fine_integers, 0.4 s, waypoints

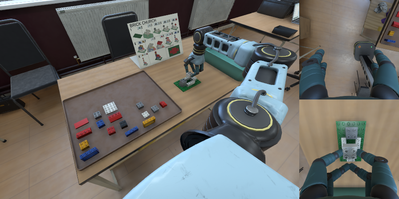R 359 -662 90, 0 -7 -100, 98 -18 1, 24, tips 19 -19 130, 19 22 131, -19 5 125, -19 -4 125. L 397 338 315, 0 0 -100, 0 -100 0, 112, tips 19 66 131, 19 -66 131, -19 -66 131, -19 66 131. Head -44 50. Camera 107 -55 554, 46 -45 -77, -70 -72 0
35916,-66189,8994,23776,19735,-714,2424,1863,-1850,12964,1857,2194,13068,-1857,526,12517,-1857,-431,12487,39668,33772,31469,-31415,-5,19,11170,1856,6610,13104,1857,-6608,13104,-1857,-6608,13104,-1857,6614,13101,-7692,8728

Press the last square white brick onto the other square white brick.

35332,-72128,6106,23700,19652,-811,958,1863,1220,11373,1857,-2502,9866,-1857,-2150,10519,-1857,2235,10490,39679,33772,31463,-31428,-15,38,11170,1856,6611,13104,1857,-6608,13104,-1857,-6608,13104,-1857,6614,13101,-7684,8729
